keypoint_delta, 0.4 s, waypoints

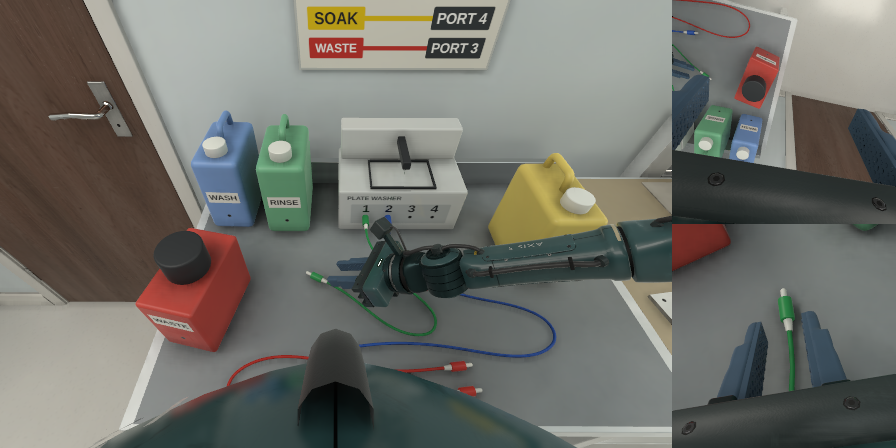R 7 523 345, -73 57 36, 45 1 89, 28. L -286 -37 98, 0 100 0, -100 0 0, 110. Base. Head 0 48. Camera 579, 0 74 67, 100 0 0

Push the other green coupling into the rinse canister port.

R470533515496492504496492504 L500500500 B500500500
